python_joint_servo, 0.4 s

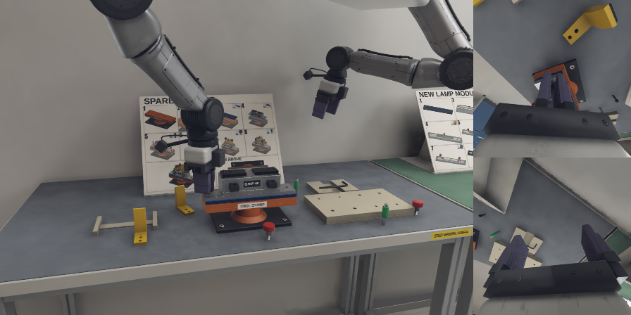R joints -40 0 0 140 -1 -87 0, 189 -233 209, 23 0 -97, 0 -100 0, 94. L joints 56 51 -125 109 36 -48 -77, 268 288 90, 0 1 -100, 26 -97 -1, 9. Torso joints 651. Base. Camera -242 880 392, 55 -78 -28, -82 -58 0
right.servo_j([-0.697, -0.008, -0.002, 2.442, -0.010, -1.517, -0.003])
right.gripper.move(0.094)
left.servo_j([0.979, 0.890, -2.183, 1.900, 0.626, -0.839, -1.350])
left.gripper.move(0.009)
torso.move(0.651)
base.move(0.000, 0.000, 0.000)

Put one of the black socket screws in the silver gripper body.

right.servo_j([-0.698, -0.008, -0.002, 2.440, -0.010, -1.515, -0.003])
left.servo_j([0.976, 0.866, -2.188, 1.903, 0.612, -0.848, -2.150])
left.gripper.move(0.000)
